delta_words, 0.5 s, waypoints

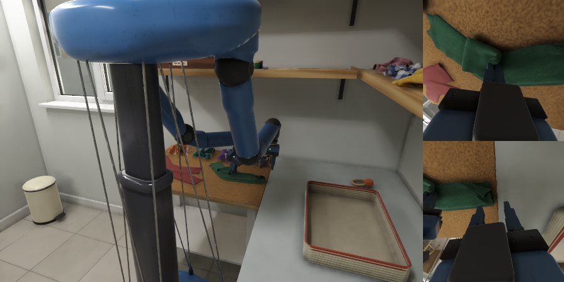R 279 588 1201, -7 100 2, 97 7 -24, 45. L 104 650 1279, -22 95 22, 66 31 -69, 4. Base. Camera 1460, -1 35 94, 100 2 0

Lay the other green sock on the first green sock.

R right 0 L right 7 up 1 near 7 tipaway 0 open 19 B500500500
